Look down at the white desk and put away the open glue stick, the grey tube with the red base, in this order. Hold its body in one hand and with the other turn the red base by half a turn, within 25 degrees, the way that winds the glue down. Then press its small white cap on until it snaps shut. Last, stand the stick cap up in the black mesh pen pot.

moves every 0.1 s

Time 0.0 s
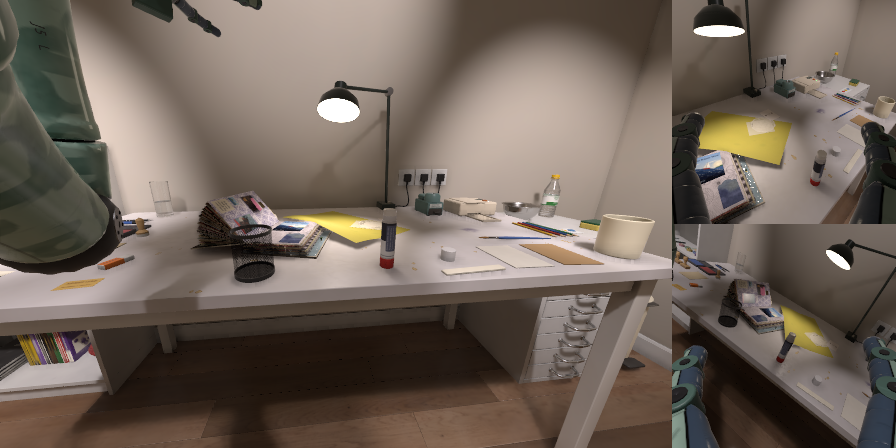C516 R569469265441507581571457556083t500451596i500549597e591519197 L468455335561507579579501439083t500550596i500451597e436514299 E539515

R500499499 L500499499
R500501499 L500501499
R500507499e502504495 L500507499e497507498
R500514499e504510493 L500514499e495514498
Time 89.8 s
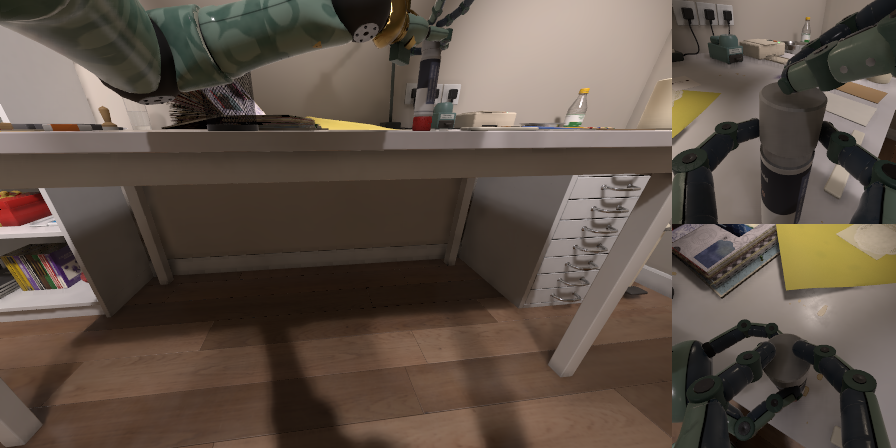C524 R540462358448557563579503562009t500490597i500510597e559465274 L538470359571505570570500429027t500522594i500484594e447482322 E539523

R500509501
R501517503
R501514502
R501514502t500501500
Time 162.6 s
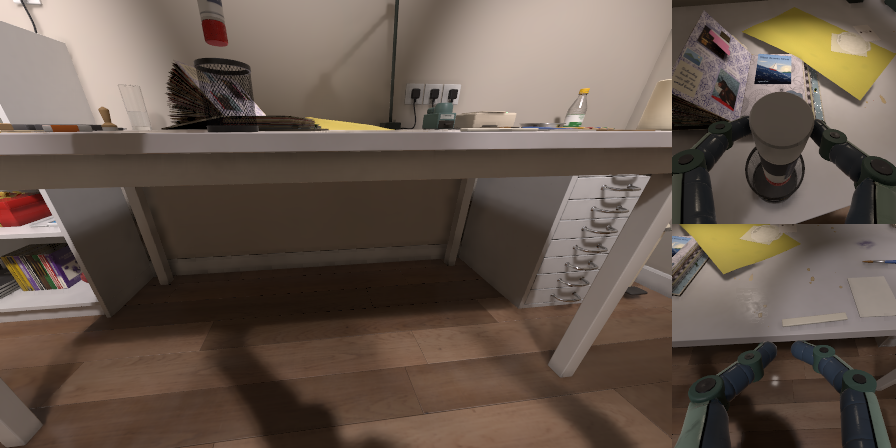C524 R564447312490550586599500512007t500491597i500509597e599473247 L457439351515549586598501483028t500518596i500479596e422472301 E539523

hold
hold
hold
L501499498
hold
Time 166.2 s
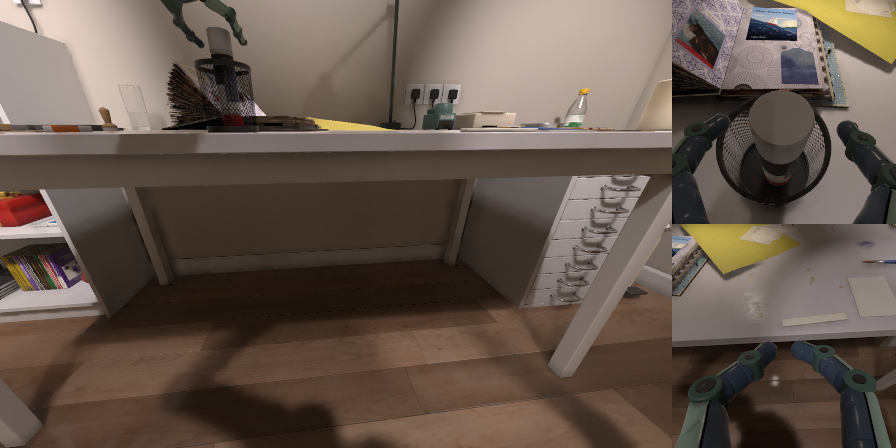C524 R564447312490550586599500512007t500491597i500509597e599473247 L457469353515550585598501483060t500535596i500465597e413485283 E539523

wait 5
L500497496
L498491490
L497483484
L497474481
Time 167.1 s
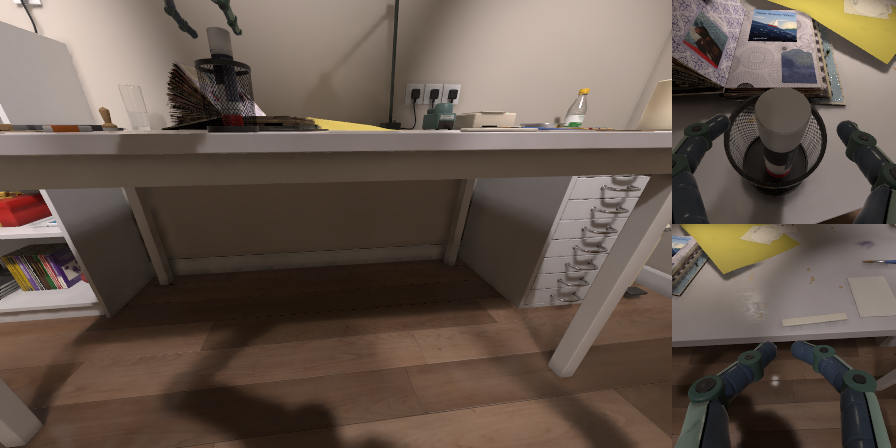C524 R564447312490550586599500512007t500491597i500509597e599473247 L457466350515550585599500483060t500535596i500465597e413485283 E539523

L497468481
L497463482
L497462483
L498466484
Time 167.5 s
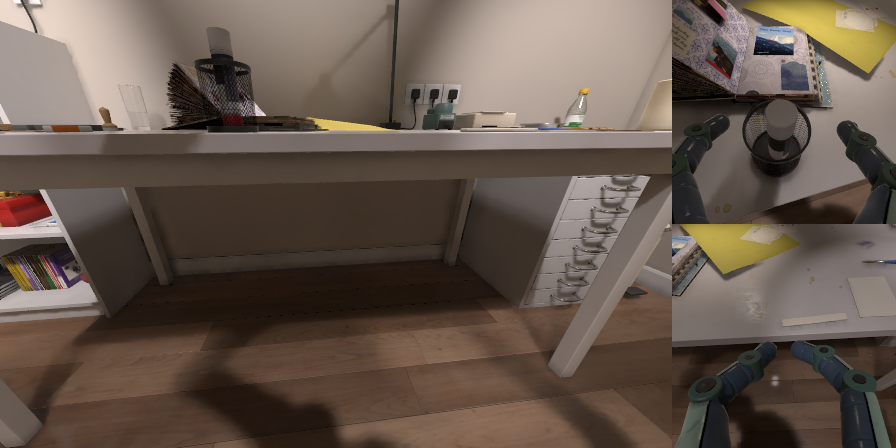C524 R564447312490550586599500512007t500491597i500509597e599473247 L455451342515550585598501483060t500535596i500465597e415480289 E539523

L499472487
L499479490
L499486493
hold
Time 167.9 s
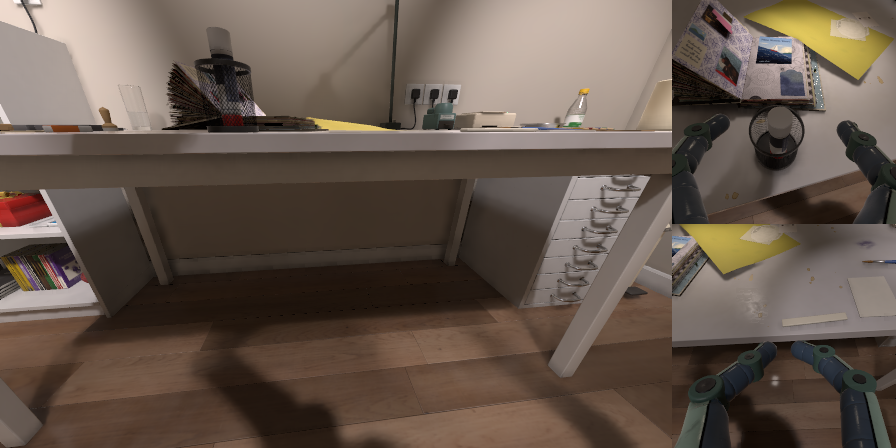C524 R564447312490550586599500512007t500491597i500509597e599473247 L455442338515550585598500483060t500535596i500465597e418475296 E539523

hold
L500499499
hold
hold
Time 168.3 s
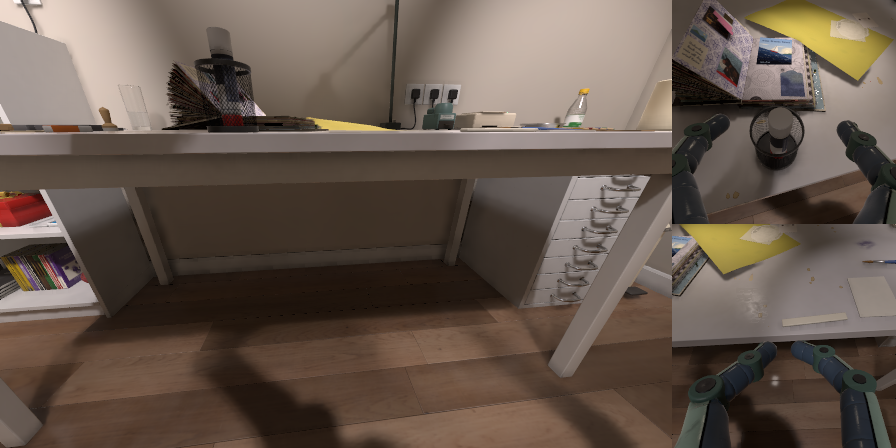C524 R564447312490550586599500512007t500491597i500509597e599473247 L455442338515550585598500483060t500535596i500465597e418475296 E539523

hold
hold
hold
hold
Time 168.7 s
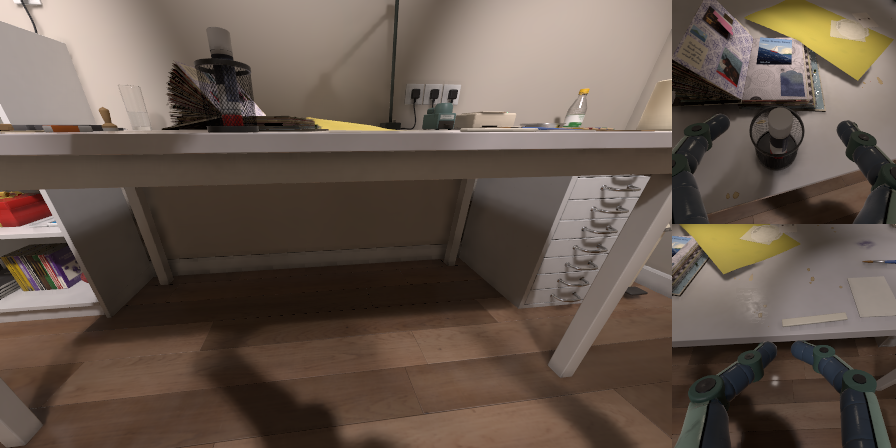C524 R564447312490550586599500512007t500491597i500509597e599473247 L455442338515550585598501483060t500535596i500465597e418475296 E539523

done
